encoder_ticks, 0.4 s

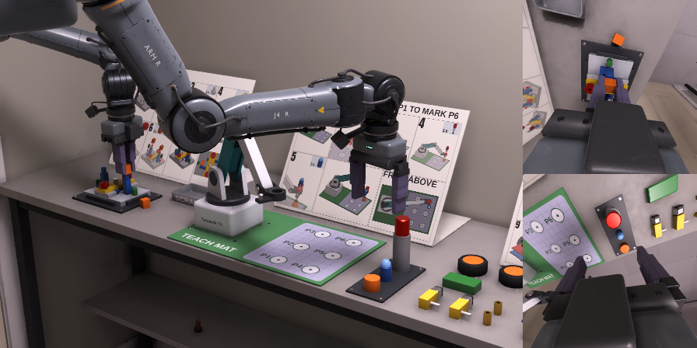R joints 21 6 16 74 -5 -96 -12, 538 -385 163, 0 0 -100, 0 -100 0, 94. L joints 29 48 -56 88 -69 -35 34, 391 312 89, 0 0 -100, -98 -22 0, 20. Torso joints 608. Base. Camera -559 -1399 732, 59 74 -33, 77 -63 -3
2287,2112,2227,2889,1992,960,1915,94,2374,2592,1411,3048,1261,1648,2432,20,608,0,0,2048

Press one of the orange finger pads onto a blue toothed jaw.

2287,2112,2227,2889,1992,960,1915,94,2366,2587,1407,3031,1288,1646,2414,0,608,0,0,2048
